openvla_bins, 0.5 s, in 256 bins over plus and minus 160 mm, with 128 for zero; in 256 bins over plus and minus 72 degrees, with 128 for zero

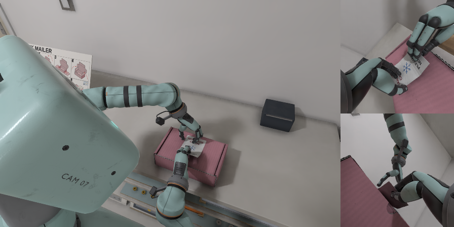R 57 137 748, 36 -18 92, 6 -97 -22, 0, tips 13 36 104, 17 44 105, 5 43 105. L 69 95 807, -6 73 68, -97 -21 14, 28, tips 13 -19 105, 18 -59 106, 4 -60 105. Base. Camera 691, -3 -75 -67

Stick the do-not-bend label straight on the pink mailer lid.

129 127 128 122 126 131 0 128 118 132 128 136 131 128 134 131 128 130 129 128 128 128 94 128 128 128 129 127 128 128 128 128 128 128 128
